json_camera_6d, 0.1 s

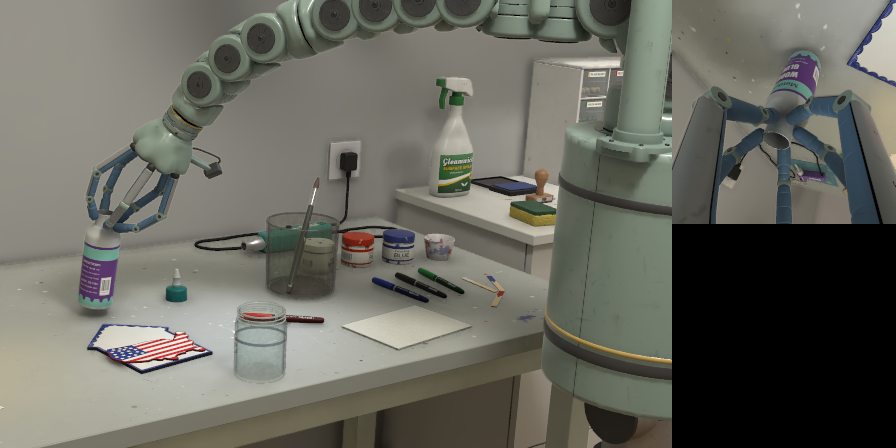R -358 -5 1724, -60 71 36, -51 1 -86, 25, tips 0 -16 189, 14 -4 187, 9 12 188, -15 20 191, -25 -8 191. Camera 602, 5 -97 -25
{"arm": {"position": [-0.358, -0.005, 1.724], "rotation": [0.616, 0.701, -0.360, -0.509, 0.006, -0.860], "gripper": 0.025, "thumb": [0.000, -0.016, 0.189], "index": [0.014, -0.004, 0.187], "middle": [0.009, 0.012, 0.188], "ring": [-0.015, 0.020, 0.191], "little": [-0.025, -0.008, 0.191]}}

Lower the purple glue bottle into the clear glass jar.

{"arm": {"position": [-0.355, -0.011, 1.722], "rotation": [0.618, 0.699, -0.361, -0.510, 0.007, -0.860], "gripper": 0.011, "thumb": [0.000, -0.014, 0.188], "index": [0.013, -0.005, 0.187], "middle": [0.007, 0.009, 0.187], "ring": [-0.007, 0.008, 0.186], "little": [-0.010, -0.003, 0.186]}}
